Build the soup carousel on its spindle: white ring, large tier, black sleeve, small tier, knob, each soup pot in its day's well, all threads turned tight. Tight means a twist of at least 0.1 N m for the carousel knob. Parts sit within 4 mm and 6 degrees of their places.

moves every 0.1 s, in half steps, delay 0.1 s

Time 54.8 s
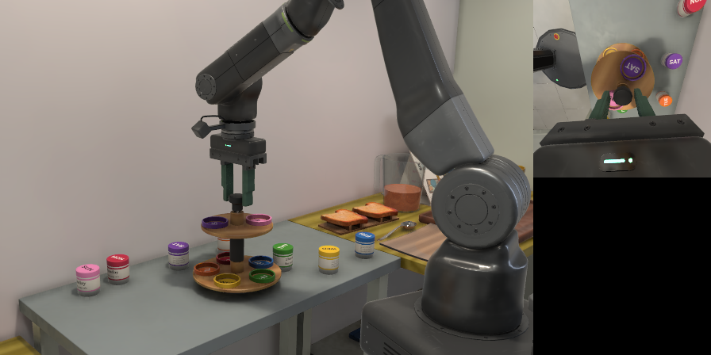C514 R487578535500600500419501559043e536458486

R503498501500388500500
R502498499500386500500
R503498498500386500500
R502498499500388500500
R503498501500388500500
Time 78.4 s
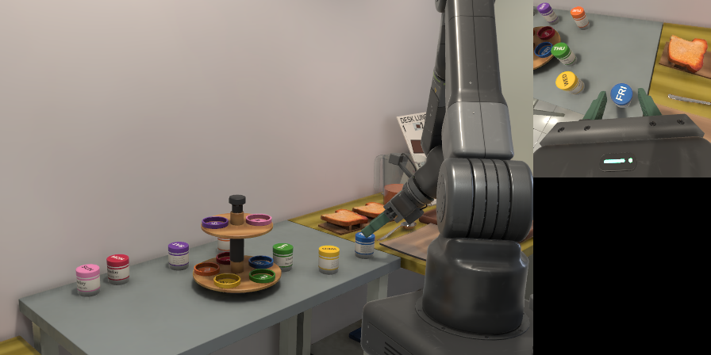C514 R560605577436570530543500590056e589473532

hold
hold
R497498495
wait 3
R494510499500500500494
R489522502
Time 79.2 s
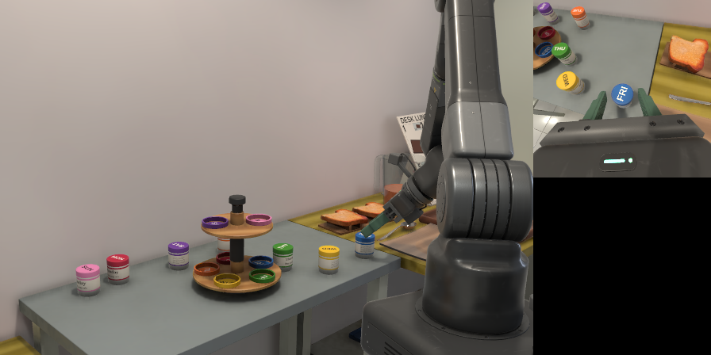C514 R559605576436570530543500590056e589473532

R486528504
R488524503
R491522501
R494518502502502499500
R496510501
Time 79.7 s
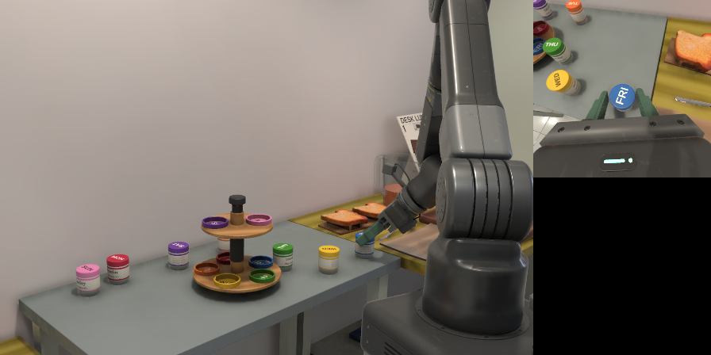C514 R556612578436570530543501590050e588479538

hold
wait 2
R499498496500500500497
hold
R499498498
hold
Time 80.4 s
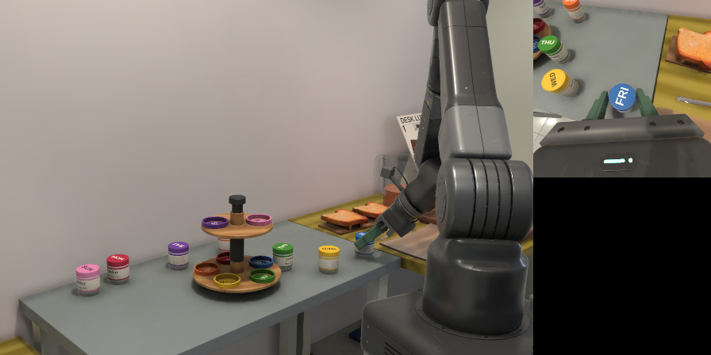C514 R556613578436571531544500590050e588480539

hold
R501498497500500500497
hold
R499498498500500500497
hold
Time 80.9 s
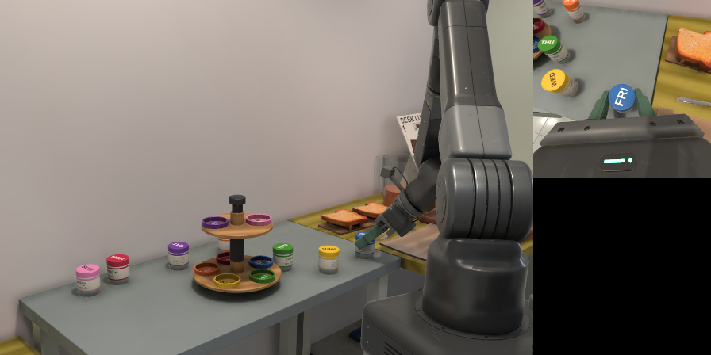C514 R556613578436571531544500590043e588480539

R499498498500500500497
hold
R501498497500500500497
R501498497502500499497
R499498498502500499497
R498490497500498500497
R498474497500498500497
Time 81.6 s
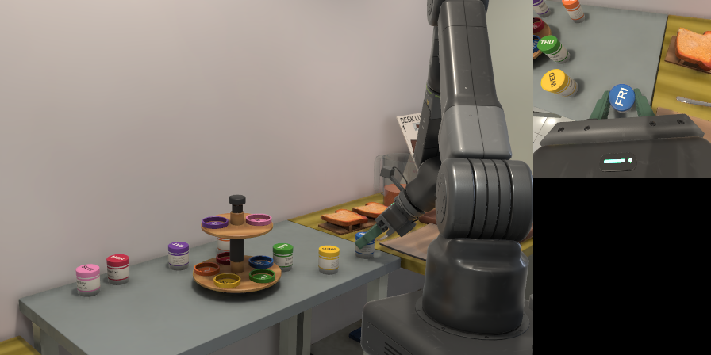C514 R556613578437571531544500590041e588479539

R488456493500492500500
R471444485500482500497
R452440479500472500500
R438442471500464500500
R431448469500462500500
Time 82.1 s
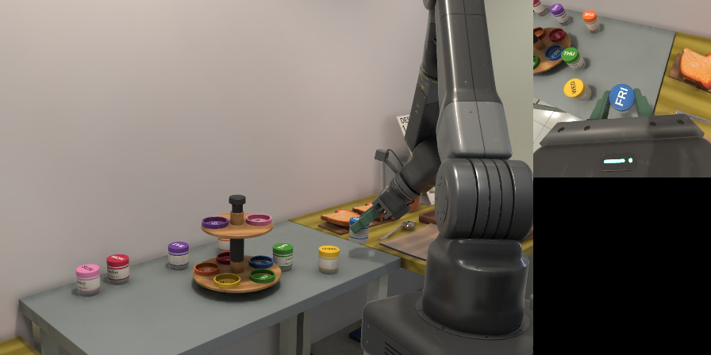C514 R550602576433571523532500595041e583471531

R427456466500462500500
R426468465500462500500
R425478463500462500500
R423488460501462502500
R424496457501460502500
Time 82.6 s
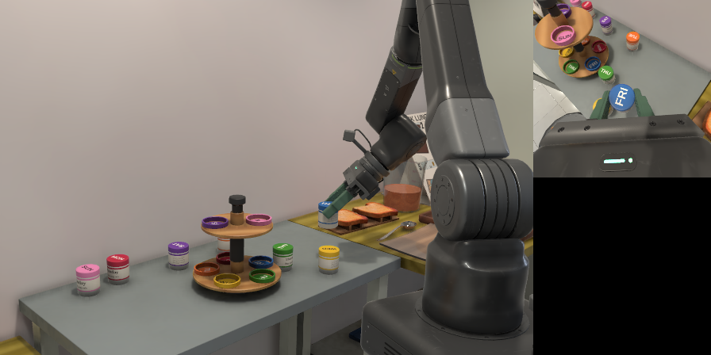C514 R531592567430571498497500600041e570467524

R424510454500462500500
R425524451500464500500
R433530453498468501500
R449530459498476501500
R469520475500486500500
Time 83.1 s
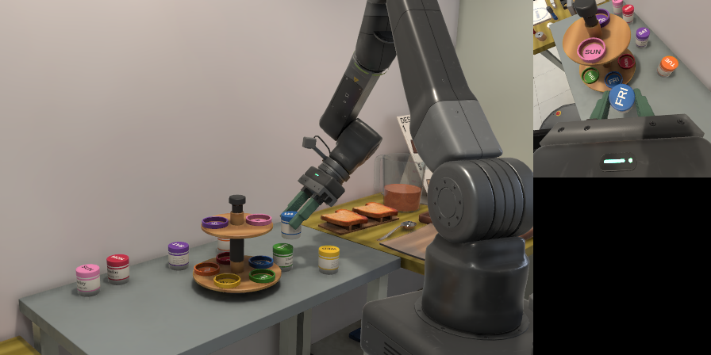C514 R511596555434571474464500593041e556471526

R490508488
R499500496
hold
hold
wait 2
R503498501
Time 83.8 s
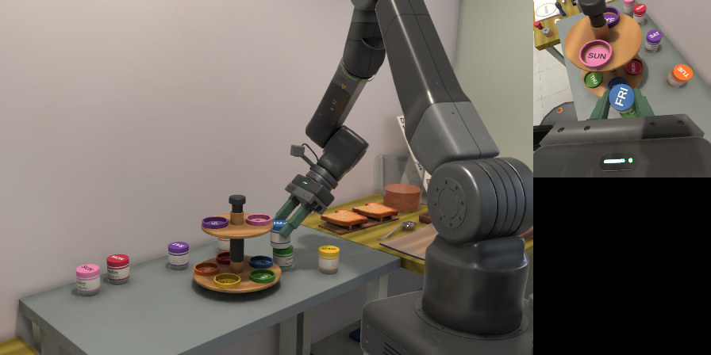C514 R507599552436571470458500591041e552473527

hold
hold
hold
R487500487
R475500476501500502500
R470502472
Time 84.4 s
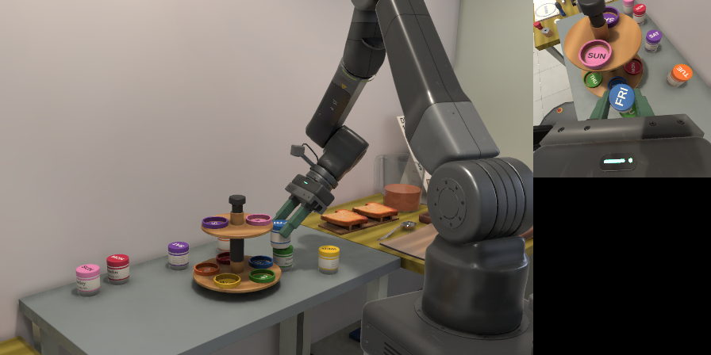C514 R506599551436571470458500591041e551473527

R472504475
R473510477
R476516478
R482520483
R491520489
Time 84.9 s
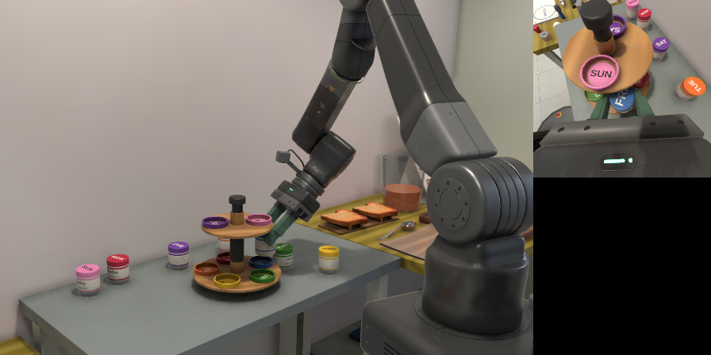C514 R498601545436571471458500591041e546474525

R497518495
R499518498
R502512499
R502504499
hold
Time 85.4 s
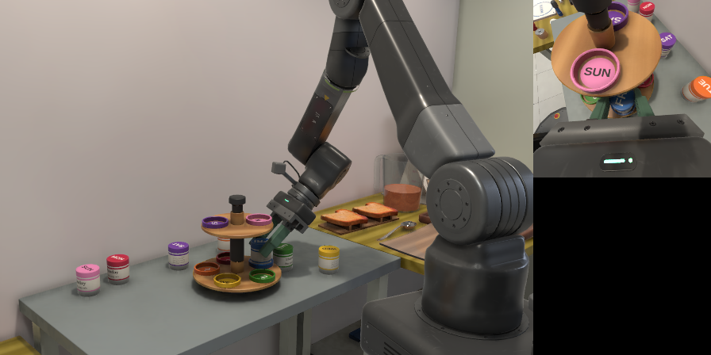C514 R497606544436571470458500591041e544477528

hold
hold
R501500497502500499515
hold
hold
hold
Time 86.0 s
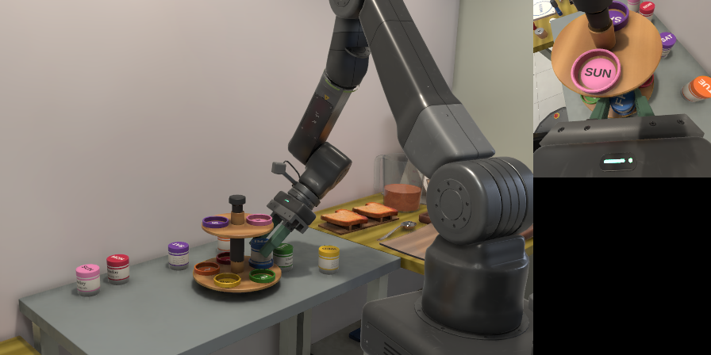C514 R497606544436571471458499591041e544477527

hold
hold
R507492503
R516482506500498500500
R527476511
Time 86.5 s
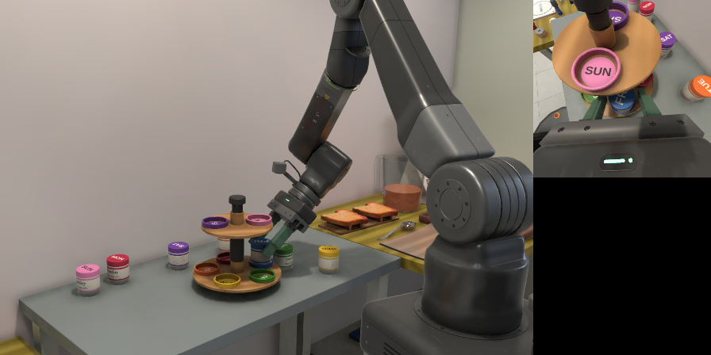C514 R498606544436571471458500591056e544477527

R532478515
R538484521500504500500
R543494529502512499500
R542502535502520496500
R534510537501526494500
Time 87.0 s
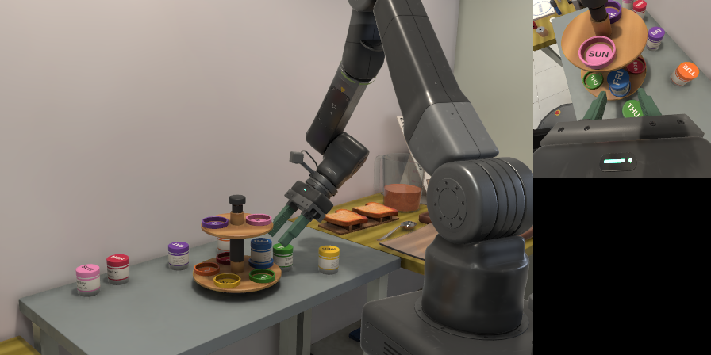C514 R507602550435572474463499593056e551474527

R523516531501526494500
R513518520502520496500
R505512511501512497500
hold
hold
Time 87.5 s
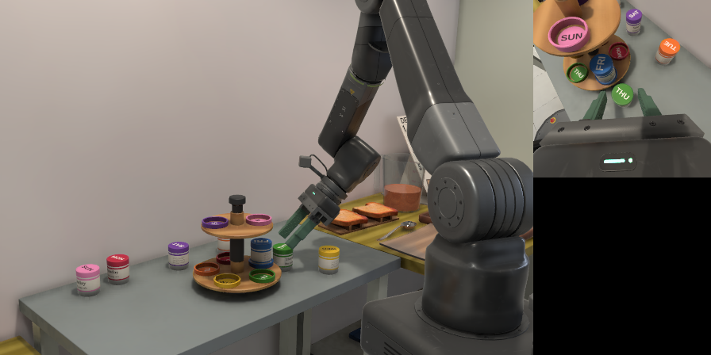C514 R512606557434574486479500598056e555474530

R501498497502500499500
hold
hold
R496510498500500500494
R492522496
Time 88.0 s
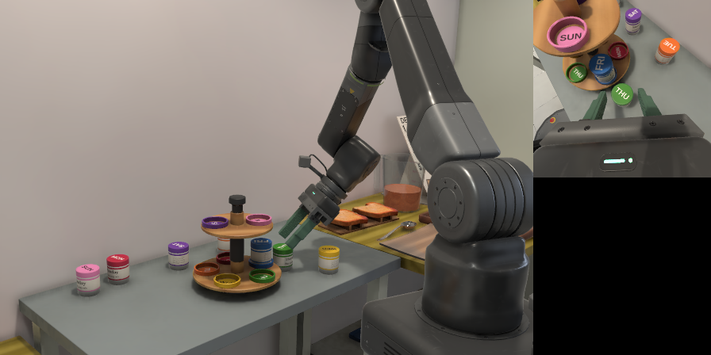C514 R512606557435574487480500598056e554474529

R489528495
R489526495
R491522497
R493516497
R496510498
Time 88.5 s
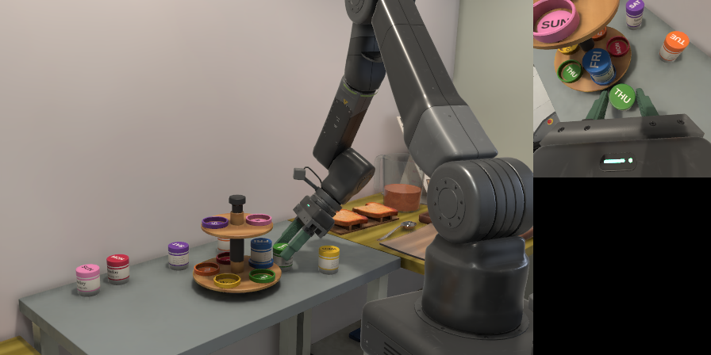C514 R509613556435574486479500598050e551480534

R499502498
hold
hold
R502498499500502500496
hold
R501498497500500500500
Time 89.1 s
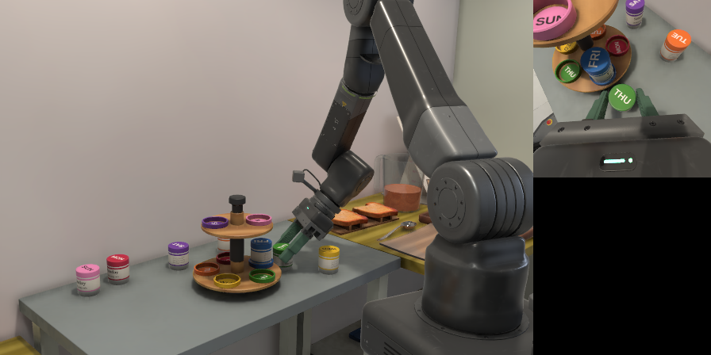C514 R509613556435574487480500598050e551480534

hold
hold
R500500500500500500496
hold
R502500499500500500496
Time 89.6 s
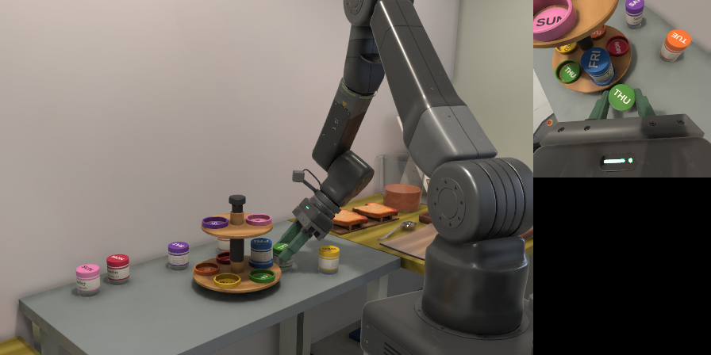C514 R508613556435574487480500598043e551480534

hold
R502500499500500500496
R501498497
R499486498500500500506
R501476497
R511474491501506502500
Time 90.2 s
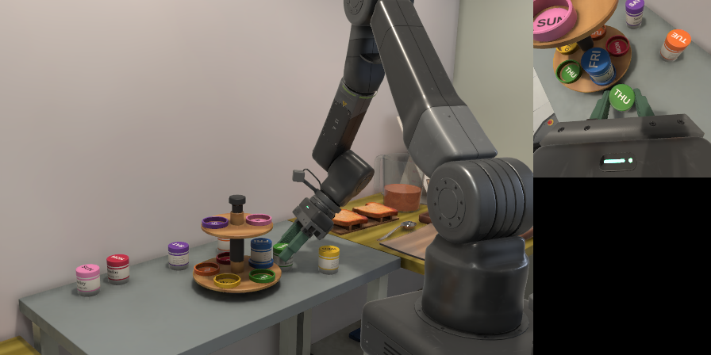C514 R508612556435574486480500598041e551479533

R520478480501512502500
R531478463500520500500
R536478445500526500500
R531478431500530500500
R523480422500534500500
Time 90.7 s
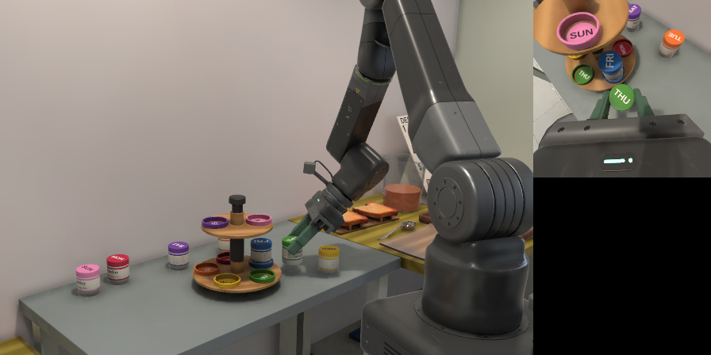C514 R514606549433574496494500600041e556471527

R507478416500536500500
R492476412500534500500
R476476417498530501500
R465480429498524501500
R466488453498516501500
